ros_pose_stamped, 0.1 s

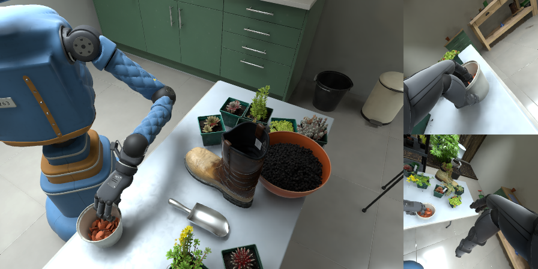R 431 31 492, 0 0 -100, 100 0 0, 96, tips 17 -13 122, 29 106 123, 6 107 125, -18 107 121. L 529 246 63, 17 -17 -97, -69 68 -24, 25, tips 17 -25 124, 25 -67 124, 6 -67 124, -14 -66 121. Camera 989 428 823, -67 16 -73, 25 97 -1
right_pose: {position: {x: 0.4310, y: 0.0306, z: 0.4917}, orientation: {x: -0.707, y: -0.707, z: 0.001, w: 0.000}}
right_gripper: {position: 0.0960}
right_thumb: {thumb_x: 0.0168, thumb_y: -0.0127, thumb_z: 0.1219}
right_index: {index_x: 0.0291, index_y: 0.1059, index_z: 0.1235}
right_middle: {middle_x: 0.0056, middle_y: 0.1070, middle_z: 0.1246}
right_ring: {ring_x: -0.0180, ring_y: 0.1068, ring_z: 0.1211}
left_pose: {position: {x: 0.5286, y: 0.2458, z: 0.0633}, orientation: {x: -0.381, y: 0.917, z: -0.113, w: 0.046}}
left_gripper: {position: 0.0254}
left_thumb: {thumb_x: 0.0170, thumb_y: -0.0254, thumb_z: 0.1235}
left_index: {index_x: 0.0254, index_y: -0.0673, index_z: 0.1245}
left_middle: {middle_x: 0.0056, middle_y: -0.0674, middle_z: 0.1244}
left_ring: {ring_x: -0.0143, ring_y: -0.0661, ring_z: 0.1211}

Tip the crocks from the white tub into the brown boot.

right_pose: {position: {x: 0.4312, y: 0.0305, z: 0.4916}, orientation: {x: -0.707, y: -0.707, z: 0.001, w: 0.000}}
left_pose: {position: {x: 0.5286, y: 0.2458, z: 0.0634}, orientation: {x: -0.381, y: 0.917, z: -0.113, w: 0.046}}
left_gripper: {position: 0.0180}
left_thumb: {thumb_x: 0.0170, thumb_y: -0.0294, thumb_z: 0.1235}
left_index: {index_x: 0.0254, index_y: -0.0633, index_z: 0.1245}
left_middle: {middle_x: 0.0056, middle_y: -0.0624, middle_z: 0.1244}
left_ring: {ring_x: -0.0143, ring_y: -0.0611, ring_z: 0.1211}
